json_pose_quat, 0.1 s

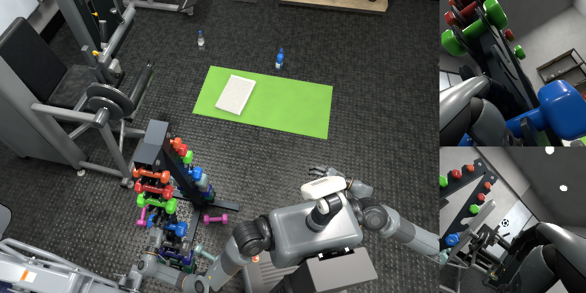R 349 -186 876, 52 58 -63, 41 48 78, 50, tips 17 14 123, 27 80 124, 6 79 124, -13 40 66. L 312 558 744, 70 -42 -57, -59 10 -80, 53, tips 17 -12 123, 27 -80 124, 6 -83 124, -13 -40 66. Base. Camera -192 337 2234, 51 -7 -86, -20 -98 -4
{"right": {"position": [0.349, -0.186, 0.876], "rotation": [0.159, 0.318, 0.845, 0.400], "gripper": 0.050, "thumb": [0.017, 0.014, 0.123], "index": [0.027, 0.080, 0.124], "middle": [0.006, 0.079, 0.124], "ring": [-0.013, 0.040, 0.066]}, "left": {"position": [0.312, 0.558, 0.744], "rotation": [0.182, -0.516, 0.721, -0.425], "gripper": 0.053, "thumb": [0.017, -0.012, 0.123], "index": [0.027, -0.080, 0.124], "middle": [0.006, -0.083, 0.124], "ring": [-0.013, -0.040, 0.066]}, "base": [0.000, 0.000, 0.000]}

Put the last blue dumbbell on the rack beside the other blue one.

{"right": {"gripper": 0.049, "thumb": [0.017, 0.013, 0.124], "index": [0.026, 0.080, 0.124], "ring": [-0.013, 0.040, 0.067]}, "left": {"position": [0.310, 0.561, 0.747], "rotation": [0.181, -0.517, 0.720, -0.426], "gripper": 0.049, "thumb": [0.017, -0.015, 0.124], "index": [0.026, -0.080, 0.124], "middle": [0.006, -0.081, 0.125], "ring": [-0.013, -0.040, 0.067]}}
